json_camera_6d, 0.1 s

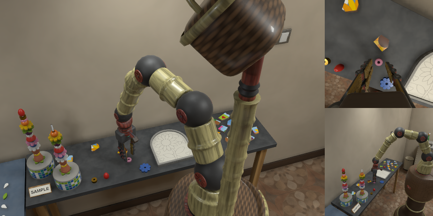R -176 236 1673, 1 77 64, 74 -44 51, 42. Base. Camera 2047, -1 -77 -64
{"arm": {"position": [-0.176, 0.236, 1.673], "rotation": [-0.673, -0.471, 0.570, 0.740, -0.439, 0.510], "gripper": 0.042}, "base": [0.000, 0.000, 0.000]}

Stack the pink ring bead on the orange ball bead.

{"arm": {"position": [-0.176, 0.250, 1.685], "rotation": [-0.666, -0.474, 0.575, 0.746, -0.434, 0.505], "gripper": 0.037}, "base": [0.000, 0.000, 0.000]}
